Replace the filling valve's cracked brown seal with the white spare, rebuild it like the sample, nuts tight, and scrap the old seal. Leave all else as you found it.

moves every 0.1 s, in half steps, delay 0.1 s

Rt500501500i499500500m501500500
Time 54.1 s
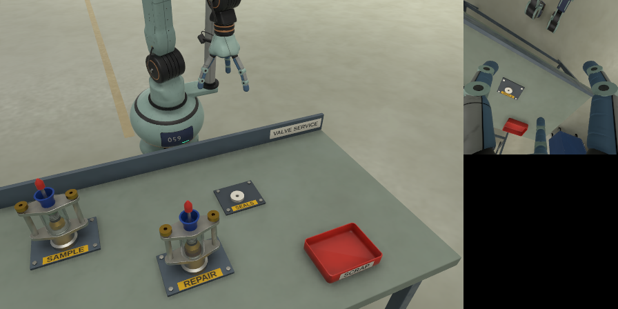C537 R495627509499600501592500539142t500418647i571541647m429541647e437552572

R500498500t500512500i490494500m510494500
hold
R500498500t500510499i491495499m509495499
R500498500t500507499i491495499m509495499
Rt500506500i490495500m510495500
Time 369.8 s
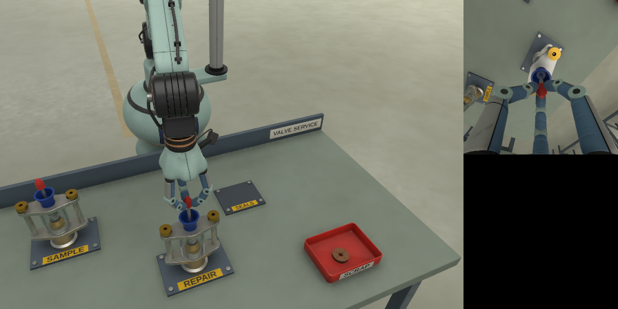C537 R476638386500600500537500407012t500487645i514506646m488507646e460545466

R500512500
R500514500
R500516500
R500518500
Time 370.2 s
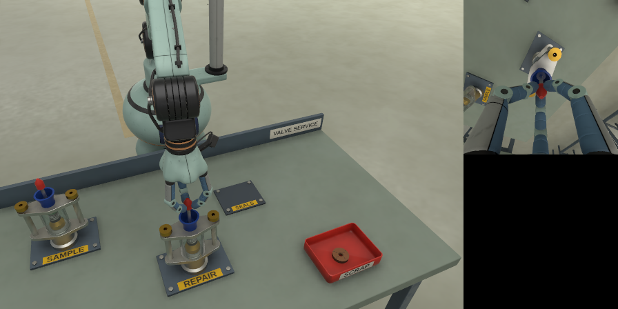C537 R476640386500600500537500407011t500487645i513506645m488506646e460546465

R500518500
R500522500
hold
Ri475487483m525486482
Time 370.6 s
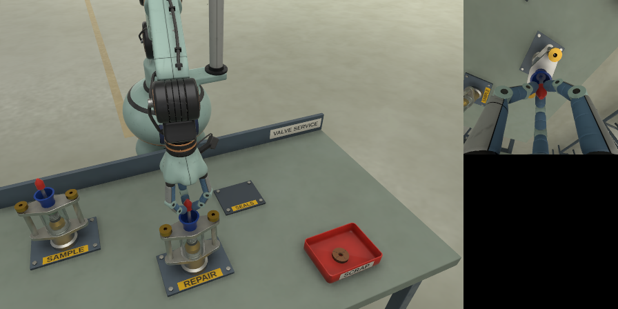C537 R476641386500600500537500407011t500487645i513506645m488506646e460546465

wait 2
R500520500t500523486i470484478m529484477
R501524498t500528481i465481470m535481469
R501528498t500529480i464481469m536480468
Ri464481468
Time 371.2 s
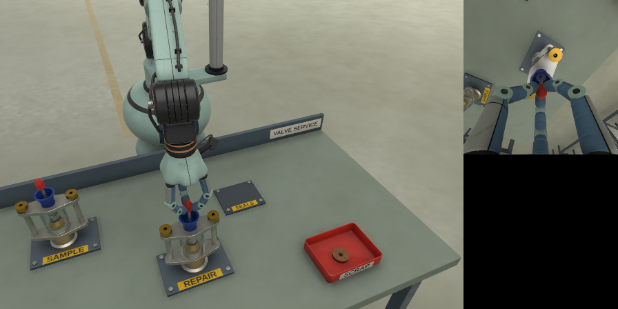C537 R476642386500600500537500407011t500488645i513506645m489506645e460546465

R500520500
hold
hold
R501506498
R501496498
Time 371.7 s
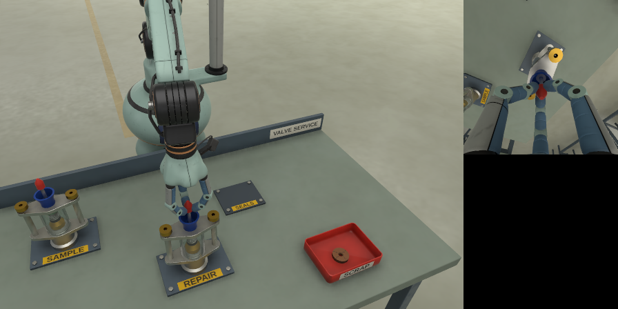C537 R476642386500600500537500407011t500488645i513506645m489506645e460546465

R500494500
hold
hold
R500500500
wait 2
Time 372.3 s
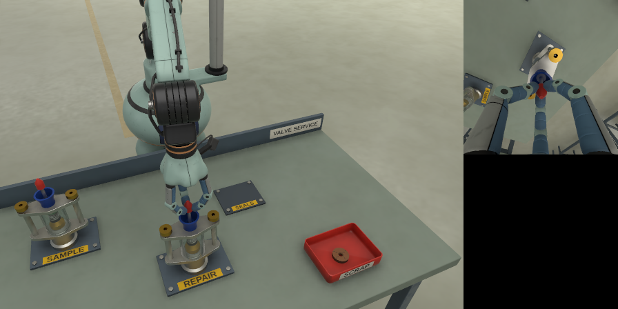C537 R476642386500600500537500407011t500488645i513506645m488506645e460546465

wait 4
Rm536480466
hold
Rt500525484i468483474m532482473
R500498500t500521488i472485480m528484479
Rt500511495i486492492m515492492
Rt500500499i499500500m501500500
Rt500498500i502501500m498501500
R500500500t500497499i503502499m497502499
Rt500494500i505503500m494504500
Rt500493500i506504500m494504500
